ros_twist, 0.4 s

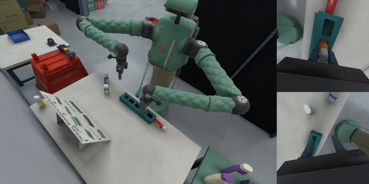R 600 -147 207, 0 0 -100, -89 -45 0, 58. L 667 124 73, 0 0 -100, 99 -11 0, 26. Base. Camera 1187 278 891, -59 -26 -76, -53 84 12

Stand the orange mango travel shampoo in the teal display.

right_twist: {linear: {x: 0.010, y: -0.010, z: -0.001}, angular: {x: 0.00, y: 0.00, z: 0.00}}
right_gripper: {position: 0.058}
left_twist: {linear: {x: 0.000, y: 0.000, z: -0.005}, angular: {x: 0.00, y: 0.00, z: 0.00}}
left_gripper: {position: 0.058}
cmd_vel: {linear: {x: 0.000, y: 0.000}, angular: {z: 0.000}}
